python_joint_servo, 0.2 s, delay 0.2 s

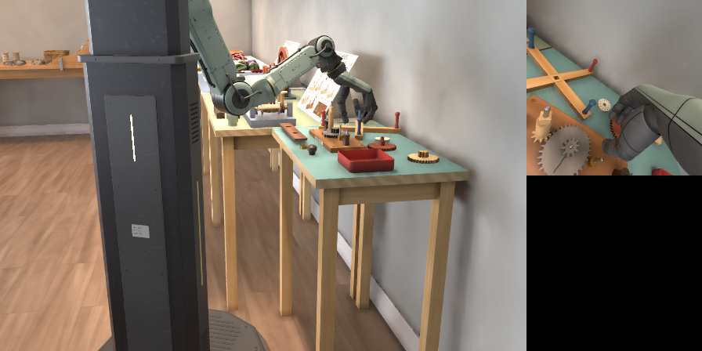R joints 43 19 99 -16 -83 22, 500 -442 890, 0 -1 -100, 37 -93 1, 41, tips 19 26 149, 31 86 150, 8 87 150, -13 48 80. Torso joints 650. Base. Camera -1243 -601 1216, 92 25 -29, 26 -97 -1
arm.servo_j([0.750, 0.333, 1.726, -0.271, -1.457, 0.391])
arm.gripper.move(0.041)
arm.move_thumb(0.019, 0.026, 0.149)
arm.move_index(0.031, 0.086, 0.150)
arm.move_middle(0.008, 0.087, 0.150)
arm.move_ring(-0.013, 0.048, 0.080)
torso.move(0.650)
base.move(0.000, 0.000, 0.000)

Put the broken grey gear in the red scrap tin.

arm.servo_j([0.637, 0.292, 1.766, -0.333, -1.499, 0.501])
arm.gripper.move(0.042)
arm.move_middle(0.009, 0.086, 0.150)
arm.move_ring(-0.013, 0.048, 0.079)
